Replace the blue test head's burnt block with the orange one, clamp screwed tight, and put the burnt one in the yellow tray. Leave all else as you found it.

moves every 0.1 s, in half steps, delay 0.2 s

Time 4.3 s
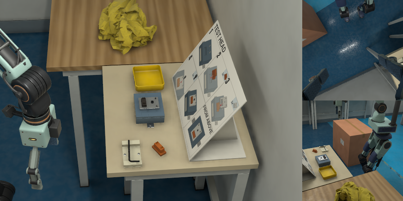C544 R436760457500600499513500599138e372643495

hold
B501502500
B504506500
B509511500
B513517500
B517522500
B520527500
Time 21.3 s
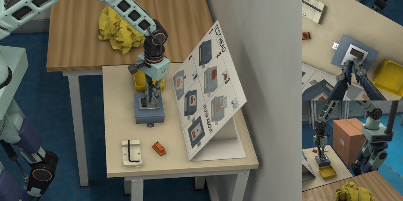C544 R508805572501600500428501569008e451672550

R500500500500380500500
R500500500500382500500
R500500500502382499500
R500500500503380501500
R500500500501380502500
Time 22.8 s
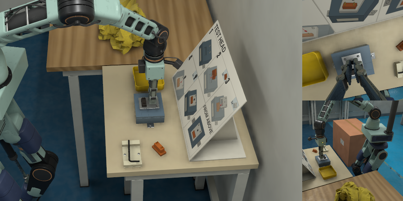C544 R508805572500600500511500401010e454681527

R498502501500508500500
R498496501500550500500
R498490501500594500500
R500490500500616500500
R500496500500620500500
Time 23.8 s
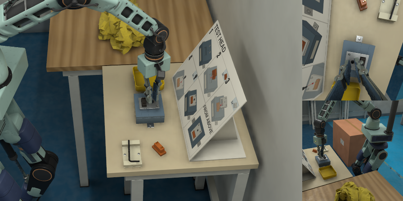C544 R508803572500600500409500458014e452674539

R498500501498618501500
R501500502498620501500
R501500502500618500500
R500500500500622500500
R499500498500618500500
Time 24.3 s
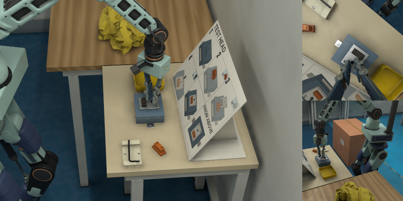C544 R508803572500600500423500564014e450671550

R500500500500620500500
R500500500500622500500
R500500500500620500500
R500500500498618501500
R500500500498618501500
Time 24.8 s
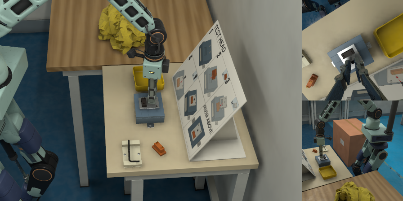C544 R508803571500600500526500597014e448670561

R501500502500620500500
R500500500500620500500
R499500498500618500500
R500500500500618500500
R500502500500618500500
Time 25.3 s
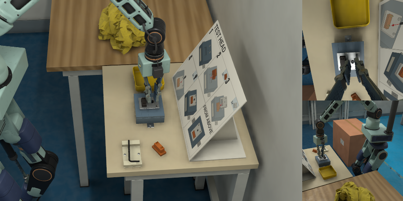C544 R508803571500600500595500530014e445671573

R500504500500622500500
R500506500500622500500
R500506500501620502500
R500510500499612503500
R500506500498570501500
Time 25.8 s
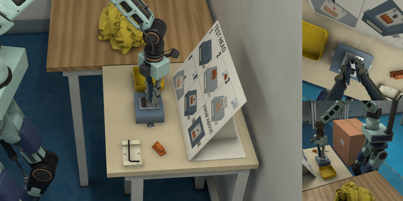C544 R508804571501600500560500420014e443675584

R501502502500524500500
R500500500500504500500
hold
hold
R499500498500500500486
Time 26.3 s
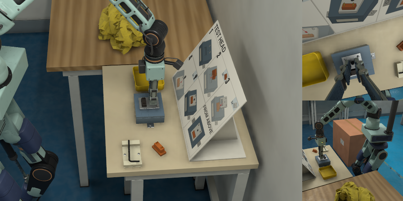C544 R508805571500600500510500401014e443679589

hold
R500500500
hold
hold
hold
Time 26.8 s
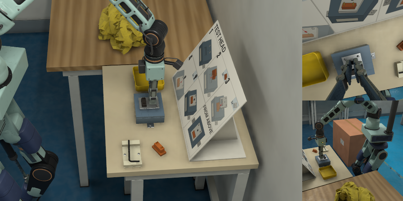C544 R508805571500600500511500401008e442679589

R500500500500490500500
R500500500500450500500
R500500500500406500500
R499500498502384499500
R499500498502380499500
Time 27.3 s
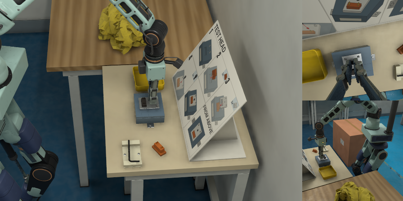C544 R508805571500600500526500403008e443678587

R499500498502382499500
R499500498500380500500
R499500498500380500500
R499500498500380500500
R499500498500382500500
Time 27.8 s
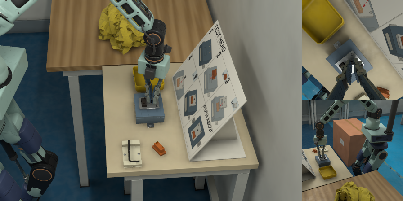C544 R508805571500600500598500480008e445673577

R499500498500382500500
R499500498501378502500
R499500498501380502500
R499500498500382500500
R499500498500382500500
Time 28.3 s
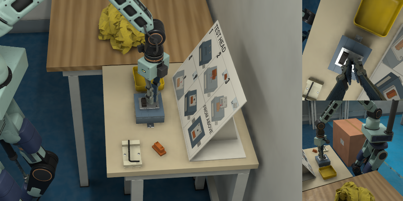C544 R508805571500600500560500580008e447671566

R500500500501382502500
R500500500501378502500
R500500500500380500500
R500500500500384500500
R500500500501380502500
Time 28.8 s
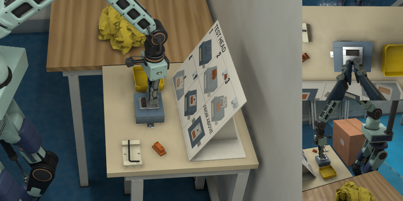C544 R508805572500600500454500589008e450671554

R500500500501382502500
R500500500502380499500
R500500500502380499500
R500500500501380502500
R500500500501382502500
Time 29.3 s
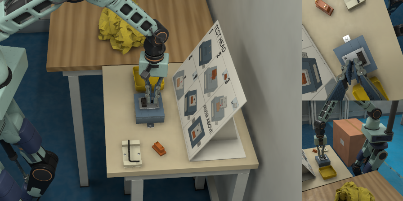C544 R508805572500600500400500498008e452673543

R500500500500382500500
R500500500502380499500
R500500500503382501500
R500500500501388502500
R500500500500432500500
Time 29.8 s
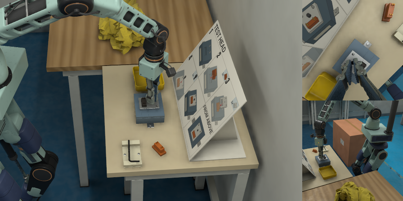C544 R508805572500600500458500409008e454678532

R500500500500474500500
hold
R500500500500500500500
R500500500500500500510
R500500500500500500506
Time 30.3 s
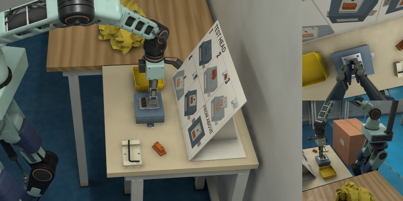C544 R508805572500600500511500401008e454681527

hold
hold
R500500500500508500500
R500494500500550500500
R500488500500594500500
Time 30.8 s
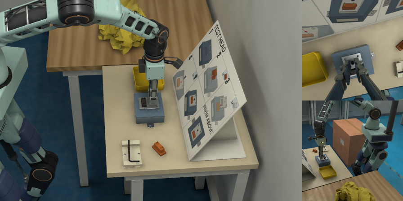C544 R508805572500600500511500401014e454681527

R500490500500614500500
R500496500500620500500
R500500500500622500500e494482534
R498500501500618500500
R497498499500618500500
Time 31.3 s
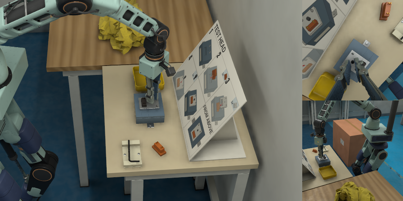C544 R508803572500600500435500424014e453676534

R500500500500620500500
R500500500498618501500
R500500500498618501500
R500498500500620500500
R500500500500622500500
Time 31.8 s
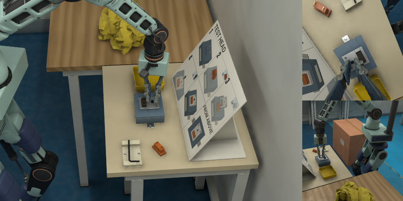C544 R508803571500600500403500525014e451672545

R500500500500620500500
R501500502500620500500
R500500500498618501500
R500500500498620501500
R500500500500618500500
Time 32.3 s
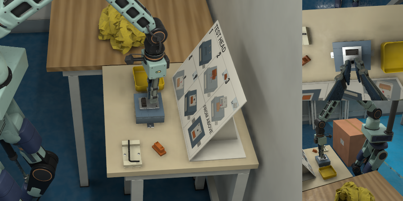C544 R508803572500600501481500598014e448670556

R500500500500620500500
R500500500500620500500
R500500500500618500500
R499500498500618500500
R500500500500620500500
